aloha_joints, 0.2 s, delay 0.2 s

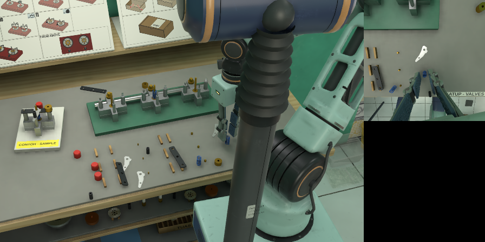R joints 65 43 77 133 -57 52 32, 373 -8 54, 0 0 -100, 32 -95 0, 23. Torso joints 300. Camera -565 379 979, 72 -20 -66, -24 -97 2
[1.134, 0.752, 1.344, 2.318, -0.997, 0.912, 0.558, 0.17, 0.300]

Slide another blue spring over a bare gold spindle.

[1.120, 0.773, 1.325, 2.323, -1.034, 0.907, 0.584, 0.17, 0.299]
